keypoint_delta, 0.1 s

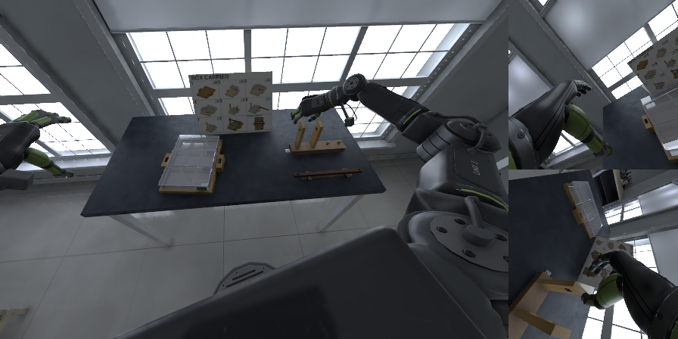R 207 453 595, -6 87 48, -100 -2 -8, 48, tips 15 15 125, 24 78 125, 6 78 126, -10 40 66, -21 39 60. L -460 303 292, -7 82 57, 11 57 -81, 96, tips 15 20 118, 21 -114 120, 4 -114 121, -13 -115 117, -28 -112 97. Base. Camera 661, 0 81 59, 100 0 0

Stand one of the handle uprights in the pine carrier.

R501503500506498503497500501t500500500i500500500m500500500r500499500l501500499 L500500500t500500501i500500500m500500500l500499499 B500500500
